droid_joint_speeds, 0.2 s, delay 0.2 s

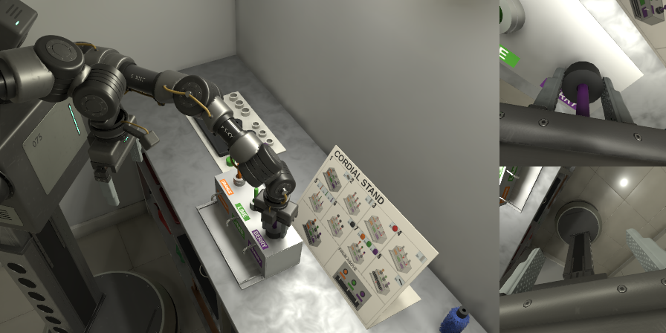R joints 162 17 -125 116 -49 57 -171, 380 -140 511, 0 0 -100, 0 -100 0, 110. L joints 96 -11 -135 41 -60 37 -140, 661 68 141, 0 0 -100, 94 -34 0, 48. Torso joints 846. Base. Camera 752 -681 1171, -15 68 -72, 98 21 0

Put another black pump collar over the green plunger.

[0.00, 0.00, 0.00, 0.00, 0.00, 0.00, 0.00, 0.00, 0.00, 0.00, 0.00, 0.00, 0.00, 0.00, 0.00, 0.45, 0.000, 0.000, 0.000, 0.00]
